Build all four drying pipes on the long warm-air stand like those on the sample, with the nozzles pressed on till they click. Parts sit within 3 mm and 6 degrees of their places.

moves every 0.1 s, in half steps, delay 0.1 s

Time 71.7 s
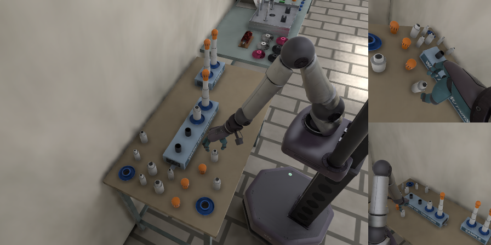C550 R519759423500600500400500502049t515515624i524578625m507579626r490541566l479539560e577624419

R502560502t500504500i500495500m500494499
R502550500t500504500i500495500m500494500
R502538500t500504500i500495500m500495500
R502520500t500504500i500495500m500495500
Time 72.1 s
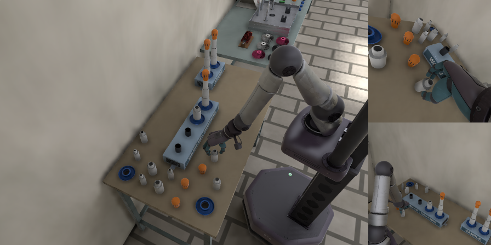C550 R519767423500600500400500502039t515519624i524573625m506572625r490541566l479539560e569631418

Rt500504500i500495500m500495500
Rt500505500i500495500m500495500
Rt500505500i500495500m500495500
Rt500505499i500498499m500498499
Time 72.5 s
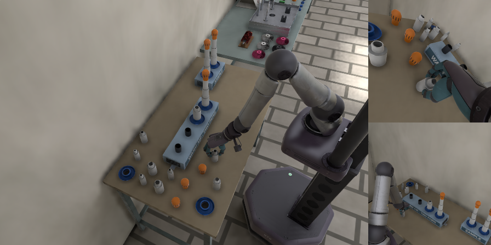C550 R519769423500600500400500502030t515522625i524567626m506567626r490541566l479539560e568632418

Rt502523494i498490497m499490496r500500498l500501498
Rt504539484i497482493m499483491r500500497l501500497
Rt505545479i497477492m499479490l501501497
R502492500i497477491r500500497l501501497
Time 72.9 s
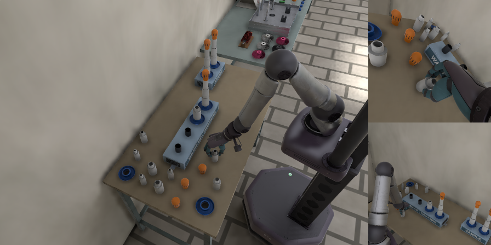C550 R519769423500600500400500502026t515525624i523567625m506566625r490541563l479539558e568632418

R502484500i497475491m499478490r500500497
R500468506500502500500t505543479l500500498
R499450516500504500500r499500497l500500498
R491432534500508500500
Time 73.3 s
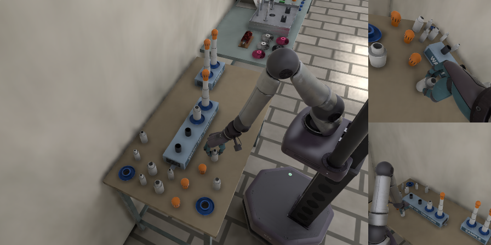C550 R519765424500600500400500503026t515526624i525567625m506566625r490541560l479540554e571629419

R484418555500512500500i496475490r500501497l500501498
R475410575500516500500
R471406589500518500500
R468406599500520500500r499501499l500501498
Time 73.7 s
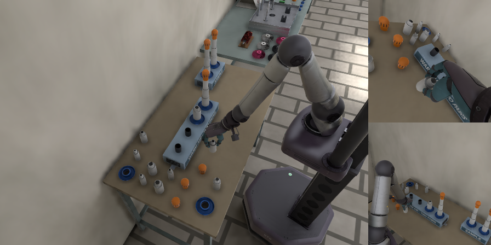C550 R515751435500600500401500511025t515526624i526566625m506566625r490541557l479541552e582620427

R466408603500522500500
R464410607500522500500
R462414610500524500500
R462420614500524500500
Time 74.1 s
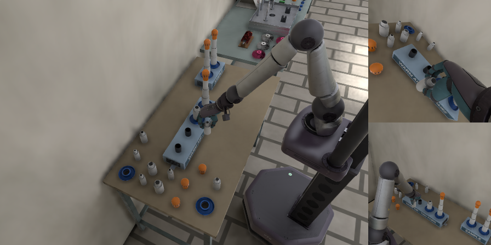C550 R509736453500600500403500524025t515526624i526566625m506566625r490542557l478542551e592616438

R462426616500524500500
R464442609500524502500
R468460599500522502500
R477486575502516502500
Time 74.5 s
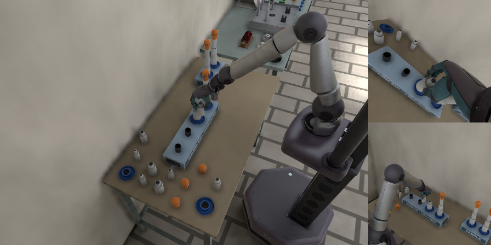C550 R503726470500600499407500536025t515526624i526566625m506566625r490542557l478542551e594617445

R486508551502510500500
R495516524
hold
hold
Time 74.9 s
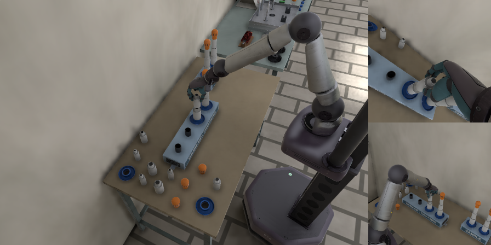C550 R500727478500600500409500541025t515526624i526566625m506566625r490542557l478542551e591619447

hold
hold
R502502502498500502500
R504506502498500504500
R504512504496500504500t507543479i494474490r500501499
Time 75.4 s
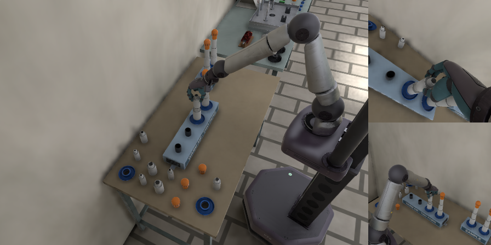C550 R500727478499600500409500541025t515526624i526566625m506566625r490542557l478542551e591619447

R504512502
R502512500
R502512500
R504514500t501543479m500480491
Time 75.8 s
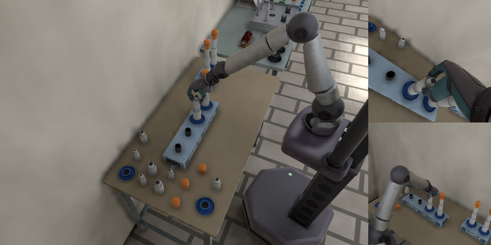C550 R500730478498600498409499541025t521526624i519568625m505564625r490543556l478542551e590620449

R504512500
R504512500t498543479i501473489
R502512500
R502512500
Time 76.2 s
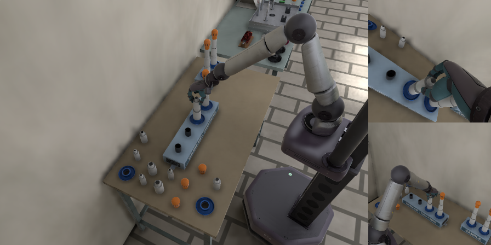C550 R500732478498600499409499541025t519526624i522568626m504564625r490543556l478542551e588620449

R504512500t499543479m501480490
R504510500
hold
R502502500t506543479i495476490
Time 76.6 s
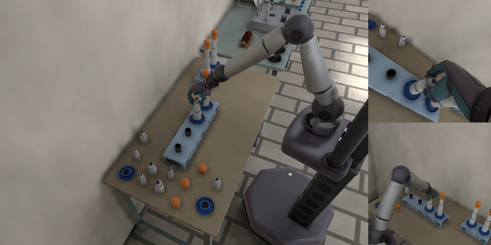C550 R500734478498600499409499541025t510526623i525565625m507567626r490543556l478542551e587621449

hold
Rt510543480i496477491m498477489
hold
Rt509538485i498480493m498480491
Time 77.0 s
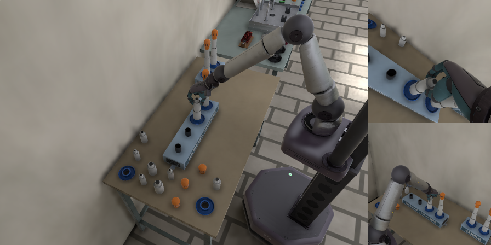C550 R500734478498600499409499541025t510525624i525565625m509566625r490543556l478542551e587621449

Rt503517496i497492498m498491497
R504498500t499499500i498501500m499500500
R504494500t499498500i498503500m500503500
R504488500t499496499i499505500m500505500
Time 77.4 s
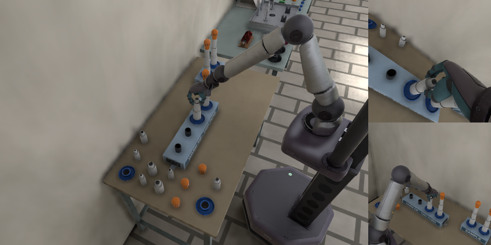C550 R500734478498600499409499541030t509523624i524567625m508568626r490543556l478542551e587621449

R502472498t502488500i500515500m500513500r500499504l500499503
R500456492t504489500i500514500m499512500
R489450470500494500500t505494501i500507500m499507500r500498507l501498506
R476452441500488500500l500499503
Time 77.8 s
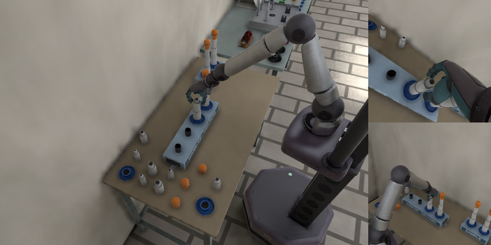C550 R500730477498600499409499541053t512513624i523580625m507580626r490542559l478541553e590619448

R462474409500482500500t502502500r500501503
R452496390500478500500r500500502l500500502
R449520380500476500500t501501500m500499500r500500502
R447534378502476500500
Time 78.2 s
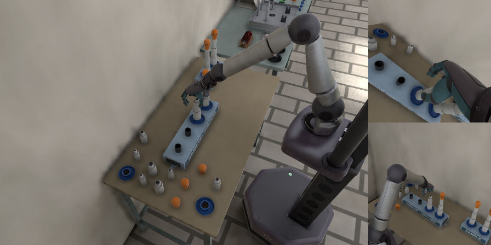C550 R493726462499600498405499531051t514514624i523579625m507580626r490541564l478540557e587619442

R449542378502476500500l501500502
R449546378500476500500r500499501
R451552380500476500500
R451554382500476500500
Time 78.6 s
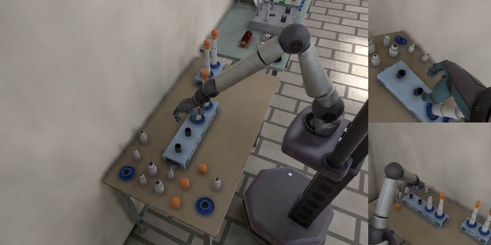C550 R483734439500600499401500516050t515514624i523579625m507579626r490540566l479540559e577624435

R451556382500476500500l500499500
R451558384500478500500
R452560386500478500500
R454562388502478502500
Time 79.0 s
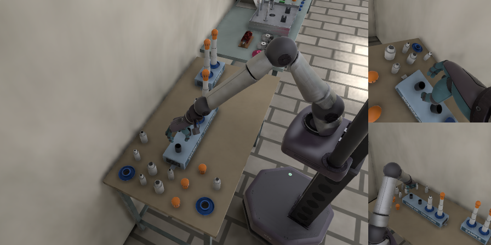C550 R475743422500600499400500504050t515514624i523579625m507579626r490540566l478539559e567633428

R458558396502478502500
R462552407500482502500
R471540427500486500500
R480530449500490500500
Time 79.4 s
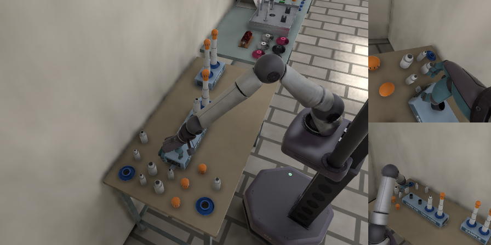C550 R467753404500600500400500492050t515514624i523579625m507579626r490540566l478539559e559643421

R489516468
hold
hold
hold
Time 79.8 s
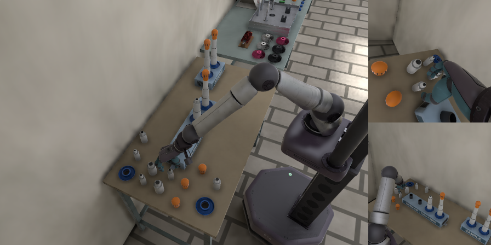C550 R465756399500600500401500488050t515514624i523579625m507579626r490540566l478539559e557646419

R504520502t500504500i501497500m500496500
R504542502t500505500i501495500m500494500
R504562502t500505500i500495500m500494500
R502562500t500504500i500495500m500494500
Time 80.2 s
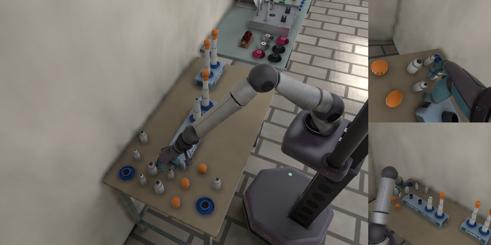C550 R465762399501600500401501488041t515518624i524575625m507574626r490540566l478539559e555649418

R502550500t500504500i500495500m500494500
R502534500t500504500i500495500m500494500
R502518502t500504500i500495500m500494500
Rt500504500i500495500m500494500
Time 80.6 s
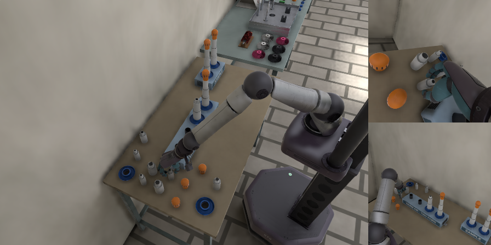C550 R465769399500600500401500488030t515523624i524569625m507567626r490540566l478539559e552654417

Rt500504500i500495500m500494500
Rt500504500i500495500m500494499
Rt500502500i500495500m500496499
Rt500499500i500494500m500499499
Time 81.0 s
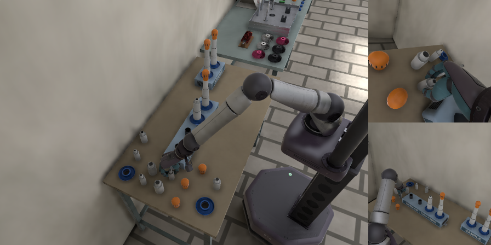C550 R465770399500600500401500488023t515525625i524564626m507562626r490540566l478539559e552654417

Rt500510498i499496499m499495498
R502496500t503528491i498489496m499487495r500501498l501501498
R502490500t504537486i497486494m499484493r500500497
R502480500t504534486i497485493m499484492r500500497l501501497
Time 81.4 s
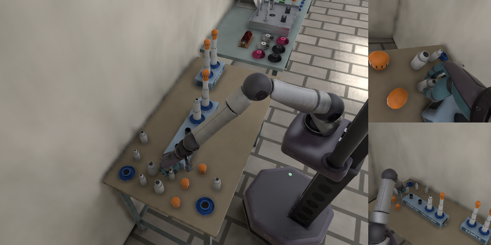C550 R465770399500600500401500488019t515527624i524562626m506561626r490540565l479539558e552654417

R504464506i497483493m499483491r500500497
R509446514500502500500t503533487r500500497l500500498
R517428531500506500500r500500497l500500498
R524414549500510500500
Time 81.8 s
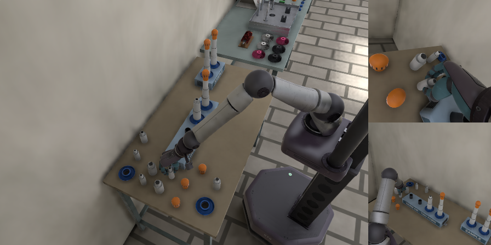C550 R465764400500600500401500489019t516528624i524562625m506560625r490540561l479540555e555648419

R533408569500514500500t502533487m499483492r500501497l500501498
R539406583500516500500e554426548
R544408592500518500500e560430550
R546412596500518500500r500501498l500501498
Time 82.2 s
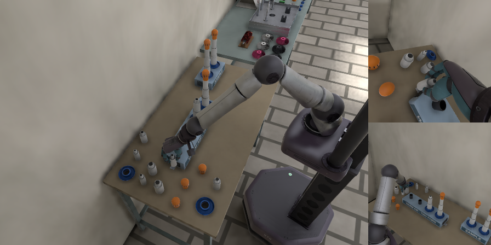C550 R471749412500600500400500497018t516528624i524562625m506560625r490541558l478541553e564635426

R546416600500520500500t502537483i497480492m499481490
R546418602500520500500t503541480i497478491m499479488
R548422604500520500500t502537484i497481493m502481491r500501499
R548424606500520500500t502532487i496483494m504484492l500500499
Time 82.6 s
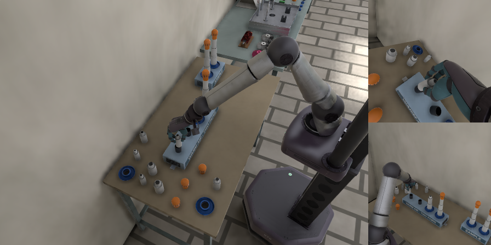C550 R479733431500600500401500510017t515529624i527561625m507561626r490542557l478542551e576625433

R550426606500522498500r499501499
R550430608500522498500
R552432608500522498500
R552436612500522500500
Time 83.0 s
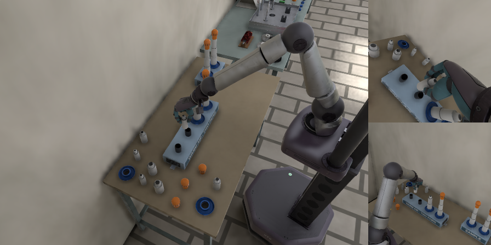C550 R486722447500600500402500521018t514529624i526561625m505561626r490543556l478542551e587619439

R552440614500522500500
R552448614500522500500t505532487i495483493
R548460606500522500500
R544474594500520500500
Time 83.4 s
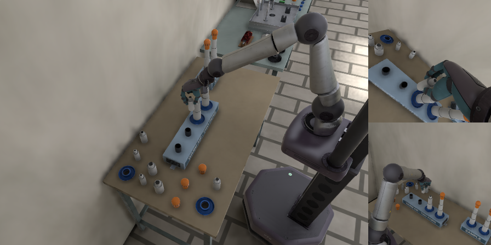C550 R496712468500600500406500535018t514528624i524562625m505561626r489543556l478542551e596615443

R533496567500514500500
R522512543
R513514522500504500500
R506508510
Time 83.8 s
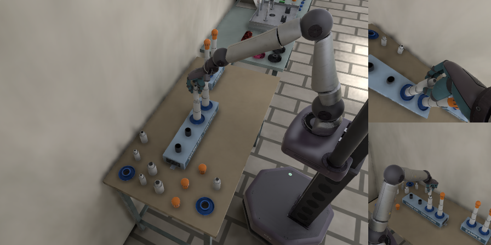C550 R500713478500600500409500541018t516528624i524562626m505560626r489543556l478542551e598615445

hold
hold
hold
R502502500502500502500
R504506500506500504500
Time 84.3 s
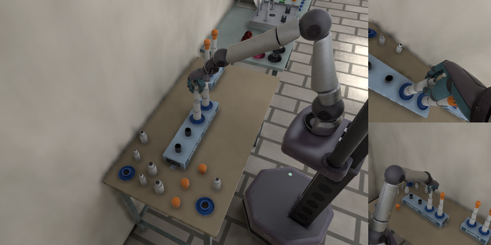C550 R500713478500600500409499542018t516528624i524562626m505560626r489543556l478542551e598615445

R504510500508500506500
R504510498t502532487i497481493
R504512500
R504512500
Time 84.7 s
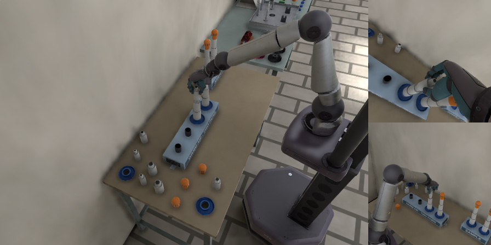C550 R500715478497600503409496542018t515528624i524562626m505560626r489543556l478542551e597615443

R504512502
R502512500
R502512500
R502512500
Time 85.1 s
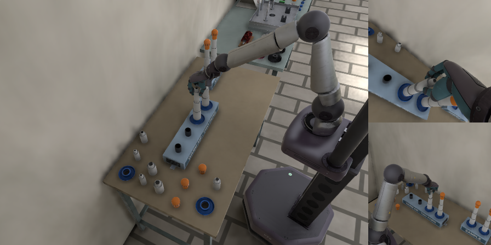C550 R500718478497600503409496542018t515528624i524562626m505560626r489543556l478542551e596615443

R502512500
R504512500t501532487i497481492
R504510500
R504506500
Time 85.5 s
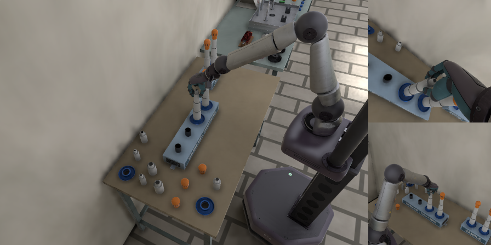C550 R500720478497600503409496542018t514528624i525561625m505560626r489543556l478542551e594616443

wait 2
Rt501520494i497489496m500489495
R502498502t500503499i499498499m500498499
R502492502t500498500i500502500m500502500
R502486500t500497500i501504500m500504500
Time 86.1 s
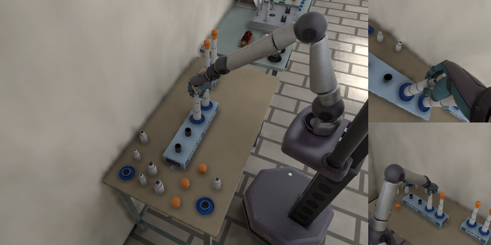C550 R500720478498600503409496542021t514526624i525563625m505561626r489543556l478542551e594616443

R500472494t500494500i500508500m500510500r500499502l500499501
R495462484500496500500t501482500i500521500m501523499r501497503
R484468459500490500500i499519500r500498506l500499504
R475484431498484500500t501489500i499512500m501512499r500499504l502498505
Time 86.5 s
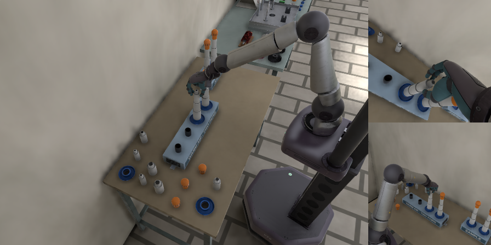C550 R499716477497600503409496541047t515515624i525577626m505578626r490540558l478541552e596615442

R468510403498480498500t500497500m501503500r500500503l501499506
R468530389498478498500r500500502
R473546383498476498500t500501500r500500502l500500503
R481556383498474500500r500500502
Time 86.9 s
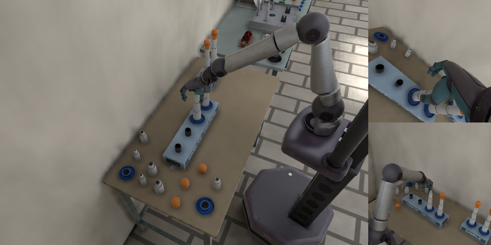C550 R493719458498600502404498528061t515509624i524584626m506585625r490540563l478539558e592616439

R494562384498474500500r500500502
R502566384498474500500r500500502
R510570388498476500500r500500502
R516572389500476498500
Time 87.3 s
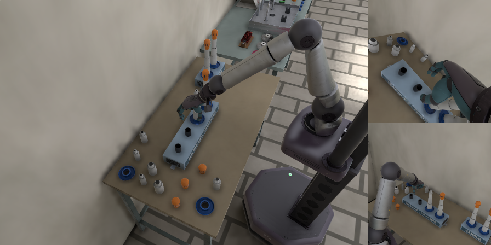C550 R492728441498600501401498515060t515509624i524584626m506585625r490540565l478539559e586619434

R524574393500478498500
R530576395500476498500
R536578399498478500500
R540578404498478500500
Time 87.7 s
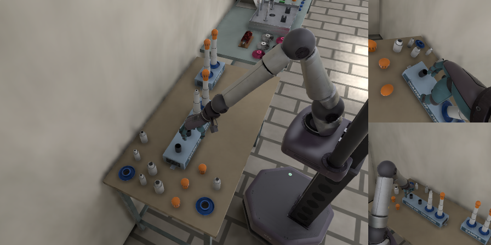C550 R496743420499600501400499500060t515509624i524584626m506585625r490540566l478539559e579622424

R543574416498482500500
R537566431500484500500
R530556451500490498500
R521542469500494500500
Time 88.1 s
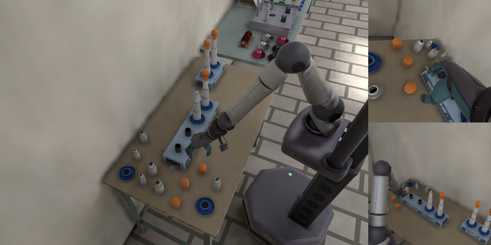C550 R502754409500600500400500491060t515509624i524584626m506585625r490540566l478539559e574627414

R511524486
hold
hold
hold
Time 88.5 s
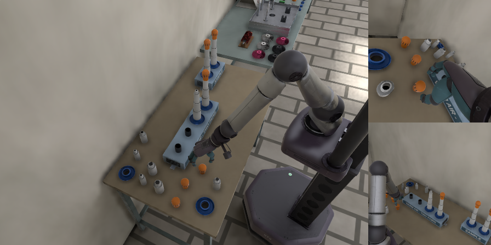C550 R503758406500600500401500489060t515509624i524584626m506585625r490540566l478539559e573629411

R502520500t500505500i500495500m500495500
R502540500
R502558500t500505500i500495500m500495500
R502558500t500504500i500495500m500495500e461544475
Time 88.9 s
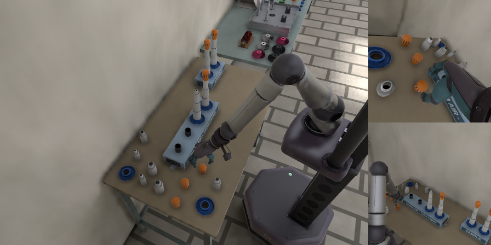C550 R503765406500600500401500489050t515514624i524579626m506579625r490540566l478539559e569633409

R504548502500500500500t500504500i500495500m500495500e469538479
R504534502t500504500i500494500m500495500e477528485
Rt500504500i500494500m500495500e488516490
R502506500t500504500i500494500m500495500
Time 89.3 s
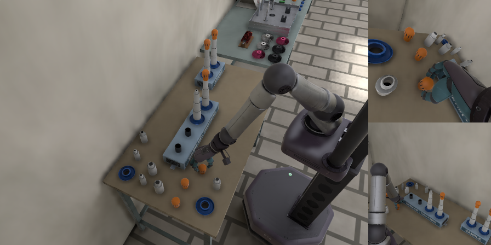C550 R503771406500600500401500489040t515518624i524573626m506574625r490540566l478539559e565638407

Rt500504500i500494500m500495500
Rt500504500i500494500m500495500
Rt500499500i500499500m500495500
Rm500494500
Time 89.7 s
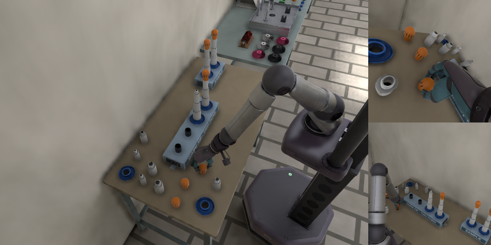C550 R503771406500600500401500489033t515520625i524568626m506568626r490540566l478539559e564638407

Rt501518496i498490497m500493497r500500499
Rt503535489i498482495m500487494r500500497l501500497
R502492500t503532490i498485495m500489494
R502482500t503534489i498483495m499486494r500500497
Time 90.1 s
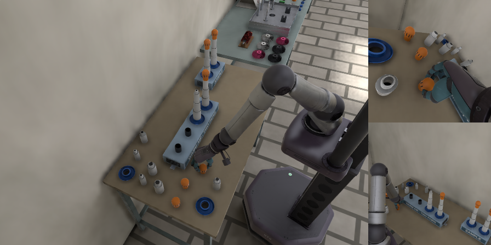C550 R503771406500600500401500489030t515522624i524566625m507567625r490540563l479539557e565638407

R502462502r500500497l501501498
R502442506i497483494l501501498
R501418514500502500500r500500497l500500498
R501400526500506500500t505533488r500500497l500500498
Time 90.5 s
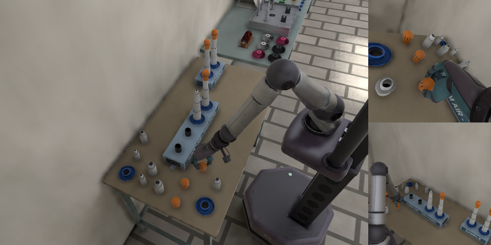C550 R503761407500600500401500490029t514522624i524566625m505567625r490540560l479540554e569632410

R500388544500510500500
R500382556500512500500r500501498l500501498
R499382570500514500500
R499384578500516500500
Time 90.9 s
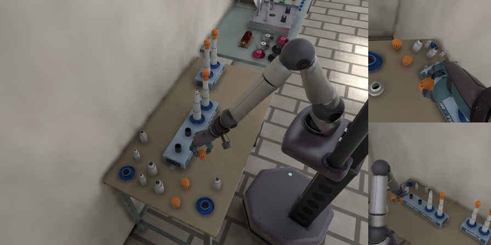C550 R503744415500600500400500496029t515523624i524567625m505567625r490540558l479541552e582620421

R499388586500518500500t504532489i497482494r500501499l500501499
R498392592500520500500
R498398596500520498500
R496402600500522500500r499501499
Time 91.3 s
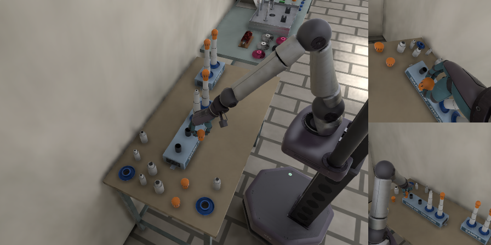C550 R502723432500600500400500509029t515523624i524567625m505567625r490541557l478542551e595614432

R498406602500522500500
R498408606500522500500
R498414610500524500500
R496418614500524500500
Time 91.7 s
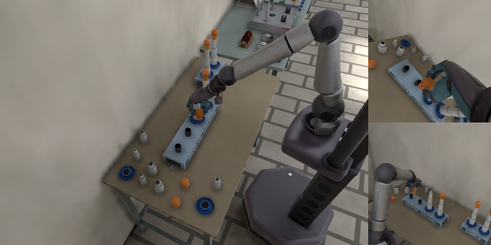C550 R501708450500600500402500522029t515523624i524567625m505567625r490542556l478542551e603611437

R496424616500526500500
R497432618500526500500
R498448612500524500500
R500466600500520500500
